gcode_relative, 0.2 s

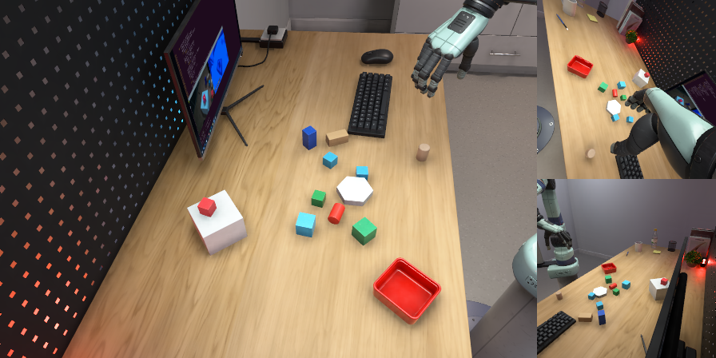R 78 -397 296, 0 0 -100, 100 -2 0, 79, tips 15 0 124, 21 92 125, 4 95 125, -13 95 122, -28 95 107. Camera 718 7 804, -29 -59 -75, -84 53 -9

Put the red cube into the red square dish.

G91 G1 X41.1 Y-12.6 Z-10.0 A0.1 B0.0 C-3.6 S65.9
M100 (thumb) 0.1 -0.1 0.7
M100 (index) 0.0 0.4 -0.5
M100 (middle) 0.0 1.9 0.0
M100 (ring) 0.0 -4.8 -0.1
M100 (little) 0.5 -5.7 1.9
